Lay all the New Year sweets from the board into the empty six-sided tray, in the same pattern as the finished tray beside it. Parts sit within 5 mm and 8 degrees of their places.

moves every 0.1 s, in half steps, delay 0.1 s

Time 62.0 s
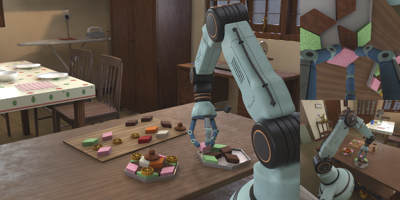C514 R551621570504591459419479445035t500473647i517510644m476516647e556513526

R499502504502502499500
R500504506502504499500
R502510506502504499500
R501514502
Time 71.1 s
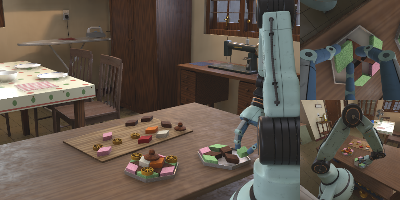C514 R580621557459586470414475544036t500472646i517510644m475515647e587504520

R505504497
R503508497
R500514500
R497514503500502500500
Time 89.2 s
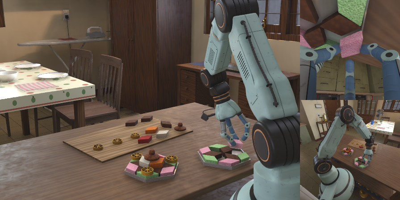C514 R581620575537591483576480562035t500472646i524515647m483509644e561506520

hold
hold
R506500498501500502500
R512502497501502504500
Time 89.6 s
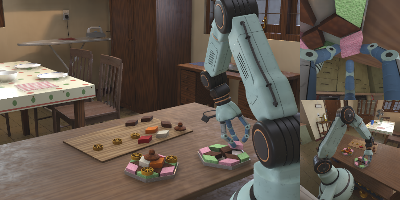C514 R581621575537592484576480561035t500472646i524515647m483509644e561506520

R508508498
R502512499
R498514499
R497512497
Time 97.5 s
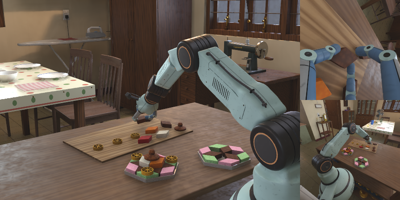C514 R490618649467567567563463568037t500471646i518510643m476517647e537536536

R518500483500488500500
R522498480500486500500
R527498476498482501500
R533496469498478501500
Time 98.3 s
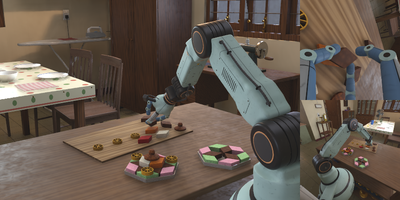C514 R503617636448567553538463585037t500471646i518510643m475516647e549524534

R590498417500440500500
R590500417498438501500
R588500417498438501500
R592500416498438499500
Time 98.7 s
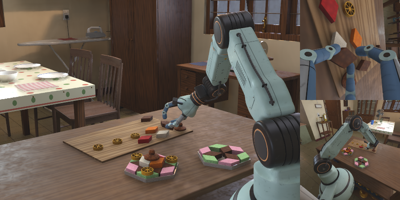C514 R521616618430566527500462592038t500471646i518510643m475516647e565519535

R591502414498436499500
R590504417498436499500
R590504417498436499500
R588504417498438499500
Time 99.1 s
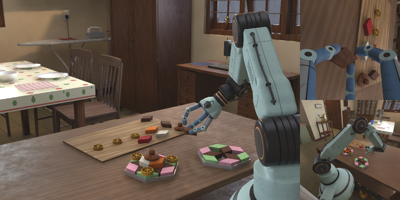C514 R538616601425566498464462585038t500471646i518510643m475516647e578519537

R588506417498438499500
R589508415499438498500
R584510418499440498500
R578512426498444499500
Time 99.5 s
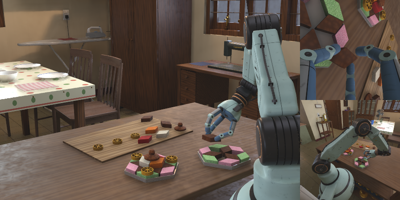C514 R560617580435567463427462557038t500471646i518510643m475516647e585520538

R563514440497454497500
R543514460499470496500
R523510477499482498500
R511506493
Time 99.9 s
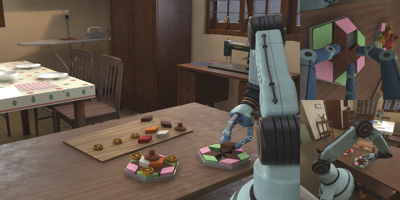C514 R573619567451567444413462532038t500471646i518510643m475516647e588521538

hold
hold
hold
R501502498507502494500
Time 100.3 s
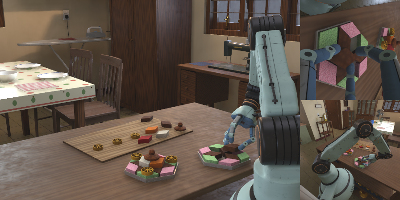C514 R575620566453566442412462529038t500471646i518510643m475516647e588521539

R505504495514504490500
R504504493516504490500
R505504495516504492500
R503508497511504495500
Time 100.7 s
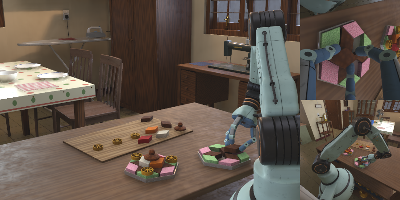C514 R575621565455572448411464528038t500471646i518510643m475516647e587517535

R502512499
hold
R498504501
R495502495
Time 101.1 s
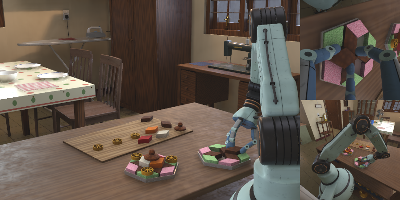C514 R576623565456577453410465528038t500471646i518510643m475516647e587515533

R492502494498500501500
R496502501485500506500
R502504508474500511500
R504504507482500509500
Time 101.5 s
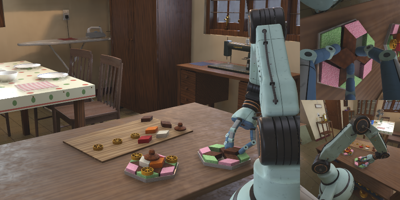C514 R575623564455574450411465529038t500471646i518510643m475516647e587517535

R503500503
hold
hold
R500500500
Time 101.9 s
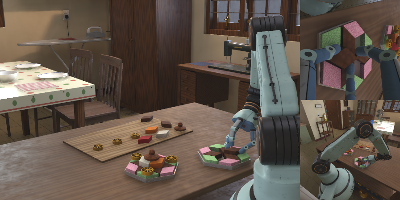C514 R575623565452568444412464532037t500471646i518510643m475516647e589522539

hold
Rt500505499m506493498
Rt500502499m502497499
R500498500t500499500i501501500m499501500
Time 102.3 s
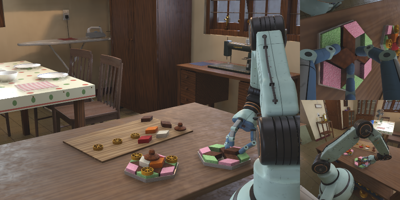C514 R575623565452568444412464532038t500471647i518510643m474516647e589522539

R500496500t500497500i503502500m497501500
R499496498t500495500i505503501m496502500
R499492498t500491500i511506502m493503499
R498488501t500494500i511506503m495502500
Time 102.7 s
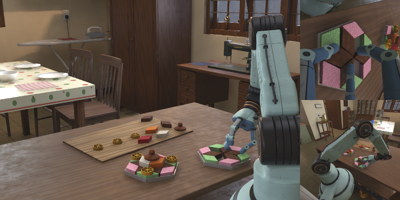C514 R575623565452568444412464532045t500467647i521512644m471518647e589521538

R498478501498500501500t500497500i509505502
R495470505500500500500i505503501m499500500
R477464537513502495500i503502501
R453462572524506488500
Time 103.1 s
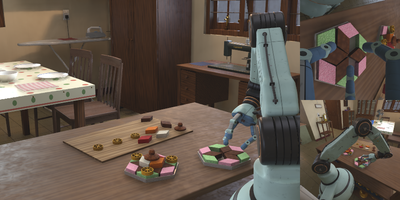C514 R574617566452569445412464532059t500462647i531518646m467520647e588519537

R437470591529510484500m500499500
R432482598531510484500
R432490602533510483500
R430492605535512483500
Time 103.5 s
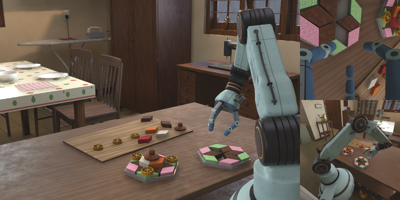C514 R563612584458582462410468530060t500462647i532519647m467519647e579516534

R432496602535512485500
R430498603535512485500
R430502603535512483500
R430504603535512483500
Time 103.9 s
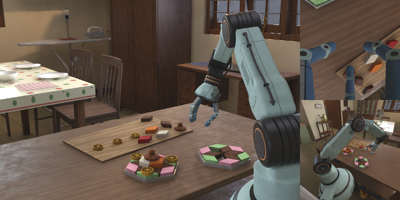C514 R548611607467593487409472530060t500462647i532519647m467519647e569518535

R432506602535510483500
R433510602535510483500
R430514605535512485500
R432516602535512485500
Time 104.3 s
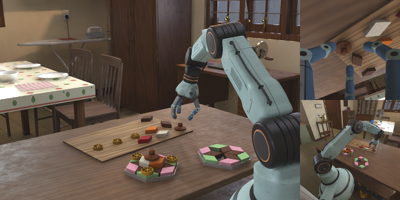C514 R532612633481597515408477530060t500462647i532519647m467519647e558527540

R438522595533510485500
R445526582529508486500
R461528558520506491500
R479526532511504495500
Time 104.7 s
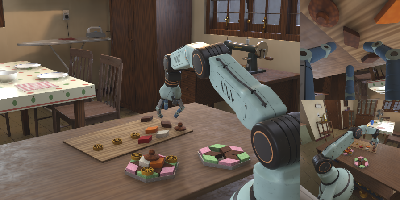C514 R519616652493593537407480532060t500462647i532519647m467519647e549543546

R493516514506502498500
hold
hold
hold
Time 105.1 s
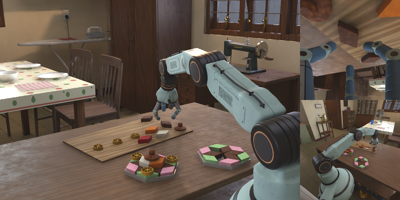C514 R517619655494591540408480532060t500462647i532519647m467519647e547550548

R503508497
R505516497502498499500
R503520497
R502522499
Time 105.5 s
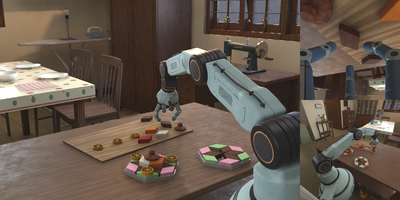C514 R518621655494591541407480531060t500462647i532519647m467519647e547549547

R500522500
R500520500
hold
hold
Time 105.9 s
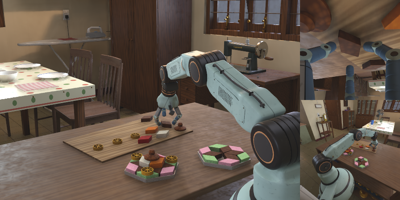C514 R518625654494591541407480531060t500462647i532519647m467519647e547550548

R500500500
hold
Rt500506500i494497500m506497500
Rt500512500i489494500m511494500
Rt500512500
Rt500503499i495497498m505497498
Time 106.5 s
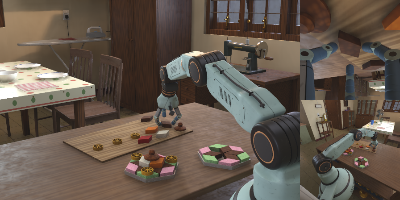C514 R518625654494591541407480531054t500465647i530517647m469517647e547550548

Rt500504498i493495497m506496497
hold
R500498500t500508498i494494498m506497498
R500488500
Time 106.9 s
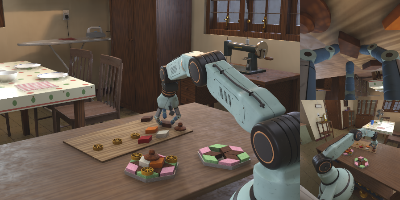C514 R518625655494591541407480531038t500470646i523515646m480511645e547550548

R501474498i495493498m502499500
R508460483500506500500t500506498
R516450467498512501500
R528454439498520501500
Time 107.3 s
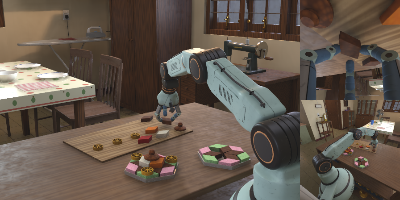C514 R519621653495591541408480533035t500472646i523516647m483510644e547545546

R540468415500526500500
R548478397499532498500
R550484392498536499500i495491498
R552490389498536499500
